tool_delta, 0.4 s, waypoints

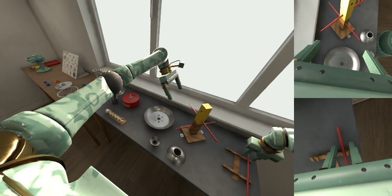R 560 588 204, 1 100 2, 78 0 -63, 30. L 163 340 453, 45 83 -34, -64 3 -76, 110. Base. Camera 1395, 0 65 76, 100 0 0

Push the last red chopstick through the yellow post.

R499500510500500500470 L500500500
